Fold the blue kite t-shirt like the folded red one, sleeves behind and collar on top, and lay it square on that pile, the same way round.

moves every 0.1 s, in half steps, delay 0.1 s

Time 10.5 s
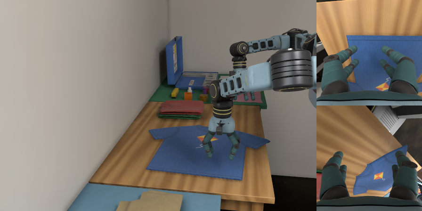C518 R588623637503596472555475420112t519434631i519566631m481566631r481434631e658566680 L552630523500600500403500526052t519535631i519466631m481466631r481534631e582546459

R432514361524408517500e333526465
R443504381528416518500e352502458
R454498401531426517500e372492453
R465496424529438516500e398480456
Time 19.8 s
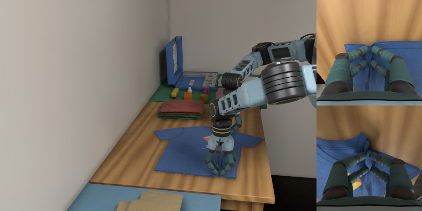C518 R574647608500600500597500475003t519488627i519507626m481509626r481491627e622576667 L552646524500600500403500526005t519512629i519491629m481488630r481510629e578554462

R500504500t500499502i500504503m500503502r500498502 Lr500503501
R500504500t500498502i500504502m500503502r500497502 Lt500502501
Ri500504502m500504502r500496502
Rt500497502i500504502m500503502r500497502 L501504498
Rt500495502i500506502m500506502r500494502 Lt500505501i500495501m500495501r500505501
Rt500490502i500511502m500510502r500490502 Lt500510501i500489501m500490501r500511501
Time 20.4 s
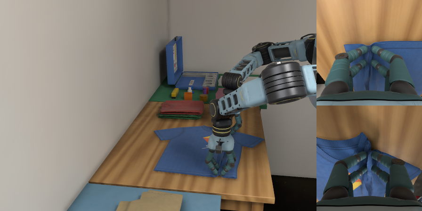C518 R574646608499600500597501475008t519487629i519512629m481512629r481488629e622576667 L552646524500600500403500526007t519513630i519489630m481487630r481512630e578554462

Rt500487502i500514502m500513502r500486502 Lt500513501i500485501m500487501r500514501
R502506501t500487502i500513502m500513502r500487502 Lt500512501i500486501m500488501r500513501
R502506501t500489501i500512501m500512501r500488501 Lt500510501i500488501m500490501r500511501
R502504501t500491501i500510501m500510501r500491501 Lt500508501i500490501m500492501r500509501
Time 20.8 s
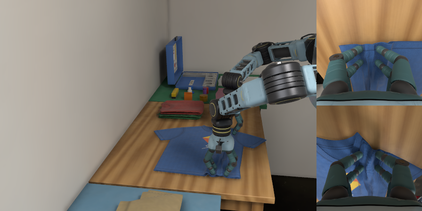C518 R574646608499600500597501475031t519476631i519523630m481523630r481476631e622575667 L552646523500600500403500526032t519524631i519476630m481476631r481524631e578554462

Ri500508501m500508501r500492501 Lm500494500
Rt500497501i500503501m500503501r500498501 Lt500502500i500497500m500499500r500502500
Rt500512498i500483496m500483496r500517496 Lt500490497i500515496m500515496r500485496
Rt500524492i500465486m500465486r500535486 L502504501t500479493i500532488m500532488r500468488
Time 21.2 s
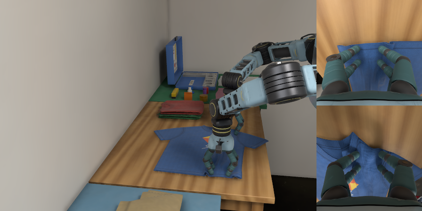C518 R574646608499600500597501475037t519473631i519526631m481526631r481474631e622575667 L552646523500600500403500526036t519526630i519474630m481474631r481526631e578554462

Rt500532485i500455474m500455474r500545474 Lt500470487i500543477m500544476r500457476
Rt500523489i500468481m500468481r500532481 Lt500476489i500534480m500534480r500466480
Rt500513496i500484493m500481491r500519491 L502500499t500487495i500518491m500522489r500479489
R502502501t500507499i500492498m500489496r500511496 L502502499t500493499i500510497m500514495r500487495
